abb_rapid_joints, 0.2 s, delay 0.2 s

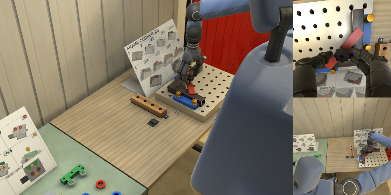R joints 101 71 -115 114 -75 -3 50, 612 -509 138, 0 1 -100, 14 99 1, 54, tips 0 -39 176, 15 37 178, -15 38 178. Torso joints 820. Base. Camera -215 821 1238, 50 -60 -63, -76 -64 0
MoveAbsJ [100.8,71.2,-114.8,113.8,-75.2,-2.7,49.8], vmax, fine, tool0;
g_MoveTo 53.8;
Set_thumb [0.0,-38.9,176.4];
Set_index [15.2,37.3,177.8];
Set_middle [-15.2,37.6,177.8];
Set_torso [820.5];
Set_base [0.0,0.0,0.0];

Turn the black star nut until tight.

MoveAbsJ [101.6,71.1,-115.7,114.1,-75.0,-2.8,6.4], vmax, fine, tool0;
g_MoveTo 53.9;
Set_thumb [0.0,-39.8,176.4];
Set_index [15.2,37.5,177.7];
Set_middle [-15.2,37.7,177.8];
Set_torso [819.0];
